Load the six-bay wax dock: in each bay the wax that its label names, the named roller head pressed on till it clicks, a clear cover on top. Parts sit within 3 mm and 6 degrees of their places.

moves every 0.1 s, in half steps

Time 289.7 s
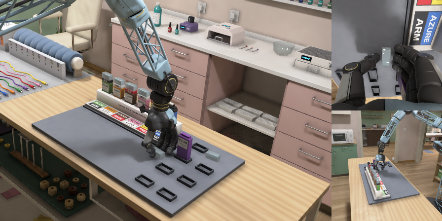C527 R507705570502600502571497571034t500470676i530528678m500528678r470528678e456542522

hold
hold
R500502500t500503500i500496500m500496500r500497500
R500504500t500507500i500493500m500493500r500494500
R500504500t500510500i500490500m500495500r500490500
Rt500505500i500495500m500495500r500495500
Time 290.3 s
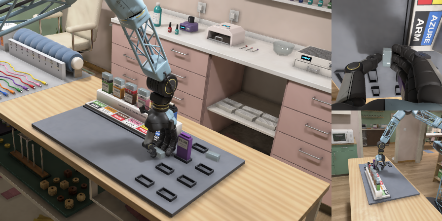C527 R507706570502600502571497571023t500476676i530521678m500522678r470521678e456542522

Rt500505500i500495500m500495500r500495500
Rt500502499i500499499m500498499r500500499
Rt500507498i500497499m500498499r500497499
Rt500511496i500495498m500496498r500496498
R500490500t500512495m500495498r500495498
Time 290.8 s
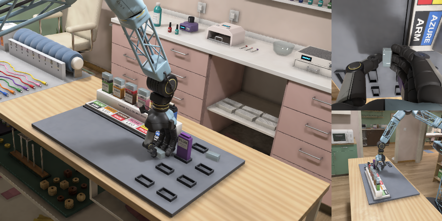C527 R507706570502600502571497571020t500478676i530520678m500521678r470520678e456542522

R498478499i500493498m500494498r500494498
R500466500t500511496
R499468498m500493498
R500480500
R500492500
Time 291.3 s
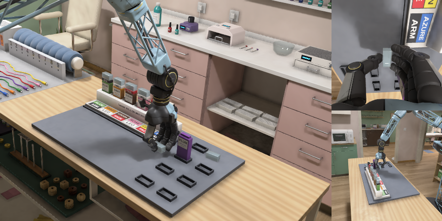C527 R507700570503600502571497571019t500479675i530520678m500521678r470520678e454538521

hold
hold
R499474502
R497446510500498500500
R496416528
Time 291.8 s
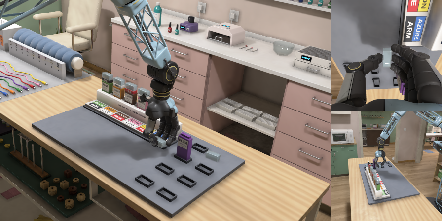C527 R507692571503600502570497571019t500479675i530519678m500521678r470520678e452534520

R495406546502496499500
R496406565
R495414576502496501500e473468513
R494424586e477480523
R493430590501498498500e477486529
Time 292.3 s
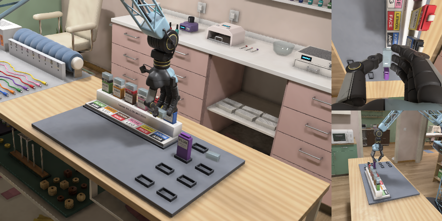C527 R505670589503600504568495573019t500479675i530519678m500521678r470520678e444524523

R491436597501496498500e478492540
R492442602502496499500
R493456604
R492470600502498499500
R493492581
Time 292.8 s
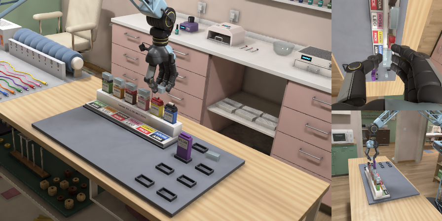C527 R503658615504600505566493575019t500479675i530519678m500521678r470520678e440525534

R494512557
R499522527
R500518508
R500510500
R499506498
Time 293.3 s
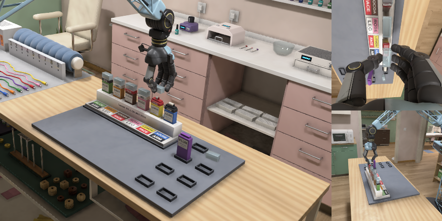C527 R503662620505600505566493575019t500479675i530519678m500521678r470520678e440529540

hold
hold
hold
hold
R499508502500498500500
R499516502
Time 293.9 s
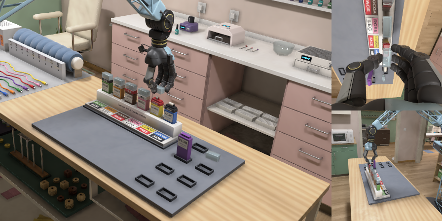C527 R503663620505600506566493575019t500479675i530519678m500521678r470520678e441530540

R498522501501498498500
R500520500
R498522499
R501524498
R501522498
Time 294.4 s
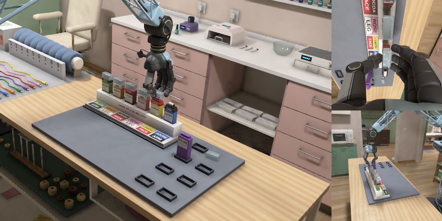C527 R502669621505600506565492575019t500479675i530519678m500521678r470520678e442532541

R501518498
R500514500
R500516500
R500512500
R500512500
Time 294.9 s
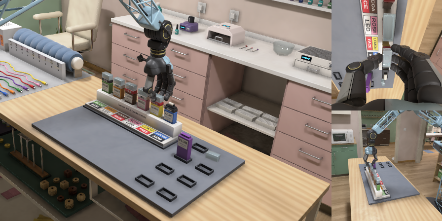C527 R502673620505600506565492575019t500479675i530520678m500521678r470520677e442534542

R500510500
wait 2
R500504500t500505499i500496499m500497499r500497499
R500500500t500499500i500499500m500499500r500499500
Ri500501500m500501500r500501500
hold
Rt500500499i500501500m500501500r500501500
Rt500499500i500502500m500501500r500501500
Rt500495500i500506500m500505500r500505500
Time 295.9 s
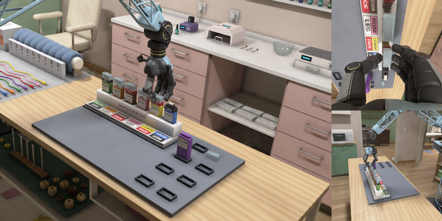C527 R503673621505600506565492575023t500477675i530522678m500523678r470522678e443535542

R501498498t500490501i500510500m500508500r500510500
R506482493t500487501i500511500m500511500r500512500
R517468484t500487500i500511500m500511500r500512500
R541468464500498500500t500490500i500509500m500509500r500509500
R562482443499496502500
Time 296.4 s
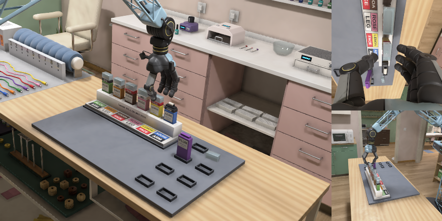C527 R506668617506600506565492576051t500462676i530536678m500536678r470537678e443532539

R577496433499494502500
R580506431498494501500e540530453
R578514431498494501500
R580518431498494501500
R580522431499494502500
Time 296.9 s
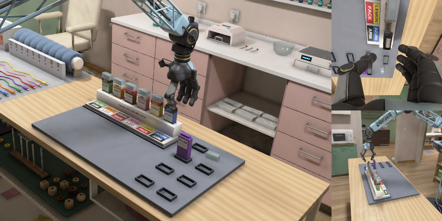C527 R527670600504600505561494579056t500459676i530539678m500539678r470539678e453540528

R577524433500494500500
R577530433498494499500
R576534432498494499500
R574540436498494499500
R572544437498494499500
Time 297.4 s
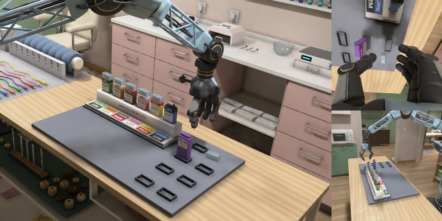C527 R546678583502600504556496583056t500459676i530539678m500539678r470539678e462554520

R566552442
R559558448500496500500
R541558464
R524550480
R510534495
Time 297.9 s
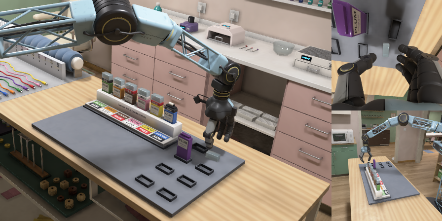C527 R559692571501600503554496584056t500459676i530539678m500539678r470539678e468572517

R502520499498500499500
R500510500
R498506499
hold
hold
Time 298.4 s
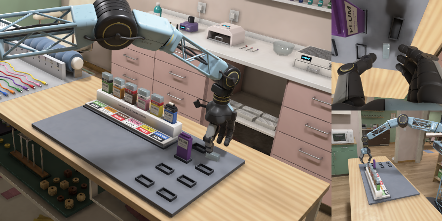C527 R560695571501600503554497584056t500459676i530539678m500539678r470539678e468574518

R500500500
hold
R500502500t500502500i500498500m500498500r500499500
R500512500t500505500i500494500m500494500r500495500
R500524500t500508500i500491500m500491500r500492500
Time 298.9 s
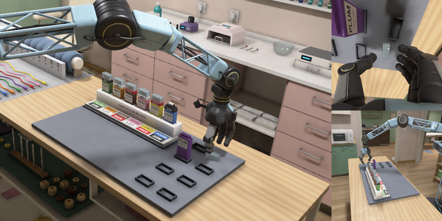C527 R560696571502600503554497584053t500461676i530537678m500537678r470538678e468575518

R500532500500498500500t500511500i500489500m500489500r500489500
R500532500t500512500i500489500m500489500r500489500
R498532499t500512500i500488500m500489500r500488500
R500528500t500511500i500494500m500494500r500489500
R500518500t500505500i500494500m500494500r500495500
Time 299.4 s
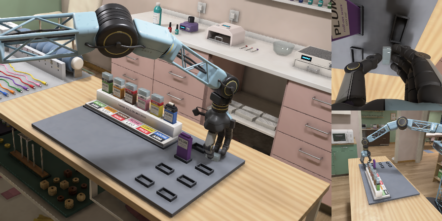C527 R560704571501600503553497585022t500476676i530521679m500522678r470521678e469581519

R500510500t500499500m500499500r500496500
Rt500503499i500496499m500497499r500499500
R500506500t500509497i500496498m500495498r500497499
Rt500513495i500495497m500494497r500496498
Ri500495498m500494498
Rt500512496i500494498r500495498
